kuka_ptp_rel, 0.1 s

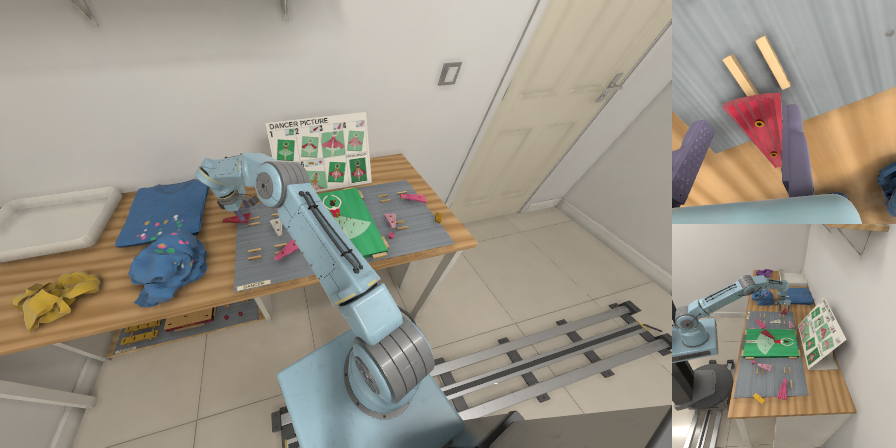R joints -4 63 28 56 -59 89 -55, 703 151 56, -7 -15 -99, -87 49 -1, 59. Torso joints 458. Base. Camera 10 146 665, 59 -33 -73, -49 -87 0

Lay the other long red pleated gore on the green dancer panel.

PTP_REL {A1 0.22, A2 0.37, A3 0.05, A4 0.54, A5 0.22, A6 -1.12, A7 0.60}
SET_base({forward 0.1, left 0.3, turn_left 0.00})
